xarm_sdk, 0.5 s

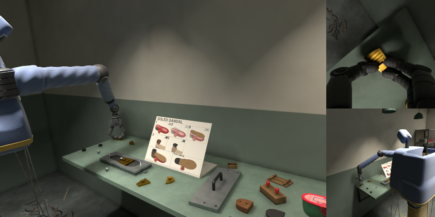R 848 230 12, 0 0 -100, 84 -54 0, 8, tips 0 -16 158, 15 16 160, -15 14 159. Base. Camera -33 -1477 620, 62 76 -20, 76 -64 -8
arm.set_servo_cartesian([847.6, 230.4, 12.0, -179.9, 0.2, 57.0])
arm.set_gripper_position(45)
arm.move_thumb(0.0, -15.7, 157.7)
arm.move_index(15.2, 16.0, 159.6)
arm.move_middle(-15.2, 13.7, 159.4)
base.move(0.0, 0.0, 0.0)

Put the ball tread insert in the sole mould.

arm.set_servo_cartesian([847.0, 230.4, 37.2, -179.8, 0.2, 54.5])
arm.set_gripper_position(0)
arm.move_thumb(0.0, 0.1, 148.8)
arm.move_index(15.2, 1.0, 151.4)
arm.move_middle(-15.2, 0.5, 151.8)
